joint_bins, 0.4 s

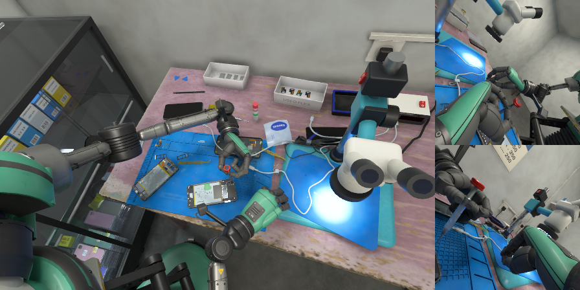R joints 28 13 -63 97 -42 -53 67, 514 85 48, 60 10 -79, 76 24 61, 0, tips 14 39 124, 21 48 125, 4 50 125, -12 51 122, -28 53 109. L joints 44 34 -38 49 127 -103 -23, 428 187 89, -81 -57 -14, -58 81 3, 0, tips 17 -37 106, 19 -54 107, 6 -46 62, -10 -43 56, -22 -42 51. Torso joints 245. Camera 362 -77 694, 13 52 -84, 88 -45 -15

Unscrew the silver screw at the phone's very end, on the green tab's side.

128 128 128 128 128 128 128 1 128 128 128 128 128 128 128 128 128 128 128 128 128 128 128 128 127 128 125 127 127 126 2 128 128 128 128 128 128 128 128 128 128 128 128 128 128 128 128
